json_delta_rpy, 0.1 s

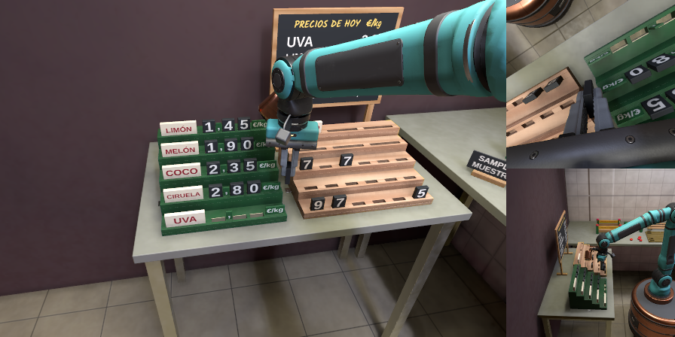R 465 351 89, 0 0 -100, -15 99 0, 10. Camera -169 280 526, 80 20 -57, 25 -97 2

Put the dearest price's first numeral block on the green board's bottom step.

{"arm": {"position": {"x": -11.5, "y": 19.0, "z": -3.3}, "rotation": {"roll": 0.2, "pitch": -0.2, "yaw": -9.4}, "grip": 0.00}}
